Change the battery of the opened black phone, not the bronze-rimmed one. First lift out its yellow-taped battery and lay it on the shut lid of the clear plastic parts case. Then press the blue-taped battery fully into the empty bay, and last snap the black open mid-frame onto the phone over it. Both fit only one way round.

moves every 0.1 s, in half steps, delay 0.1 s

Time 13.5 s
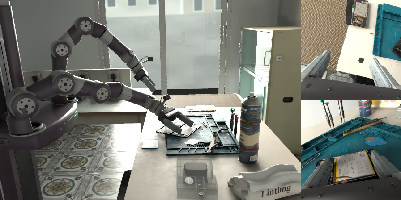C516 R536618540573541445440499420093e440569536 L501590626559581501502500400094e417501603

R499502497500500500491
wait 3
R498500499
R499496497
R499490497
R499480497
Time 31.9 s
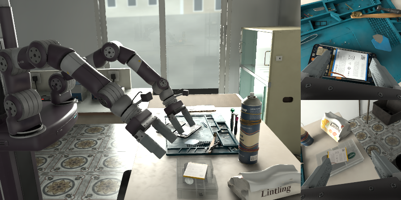C516 R510589434572563471462500407094e413520478 L538617540550580466443501418094e454530572

L499490502
hold
hold
hold
L497500501500498500466
hold
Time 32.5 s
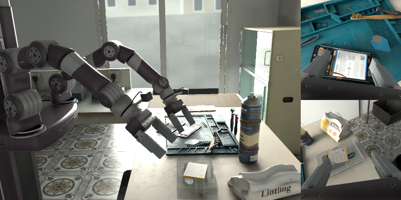C516 R510589434572563471462500407094e413520478 L538616540550580466443501418094e454529572

L498504499
L498506499
L497514501
L497518501
L497526503
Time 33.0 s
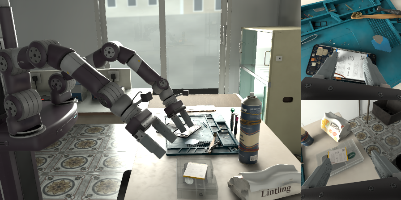C516 R510589434572563471462500407094e413520478 L538617540551579466443501418060e454530572

L497532503499502502500
L497532503
hold
hold
hold
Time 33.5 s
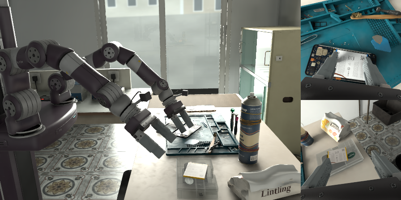C516 R510588434572563471462500407094e413521478 L538617540551578465443500418060e455531572

L497512503502500505525
L496492505
L494470511
L490450524501500498500
L477444549499498496500
